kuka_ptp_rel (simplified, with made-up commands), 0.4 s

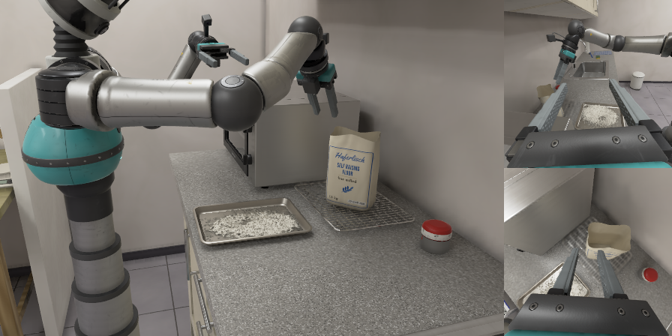R joints 87 31 -66 81 -99 75 6, 570 -45 278, 44 41 -80, 67 -74 -1, 35. L joints 36 40 11 111 -64 87 -31, 376 144 379, 20 -97 -17, -98 -20 -1, 80. Torso joints 330. Camera 131 -953 496, 25 90 -35, 96 -27 0

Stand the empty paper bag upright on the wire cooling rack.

R: PTP_REL {A1 0.47, A2 0.68, A3 0.39, A4 0.83, A5 0.47, A6 0.75, A7 0.27}
L: PTP_REL {A1 -0.02, A2 0.01, A3 0.03, A4 0.08, A5 0.01, A6 -0.02, A7 0.05}
